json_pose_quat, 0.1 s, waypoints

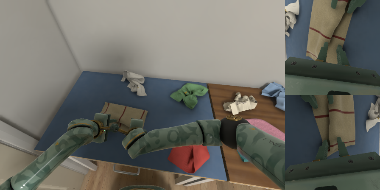R 390 41 806, 59 11 -80, 80 -14 58, 27. L 408 142 806, 52 -29 -80, -81 13 -57, 26. Base. Head 0 52. Camera 136 0 1383, 62 0 -79, 0 -100 0
{"right": {"position": [0.390, 0.041, 0.806], "rotation": [0.164, 0.706, 0.633, 0.272], "gripper": 0.027}, "left": {"position": [0.408, 0.142, 0.806], "rotation": [0.118, -0.592, 0.743, -0.289], "gripper": 0.026}, "base": [0.000, 0.000, 0.000], "head": [0.002, 0.907]}

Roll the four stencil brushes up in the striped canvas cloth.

{"right": {"position": [0.378, 0.044, 0.806], "rotation": [0.170, 0.703, 0.633, 0.276], "gripper": 0.028}, "left": {"position": [0.395, 0.144, 0.805], "rotation": [0.117, -0.592, 0.743, -0.289]}, "head": [0.002, 0.920]}
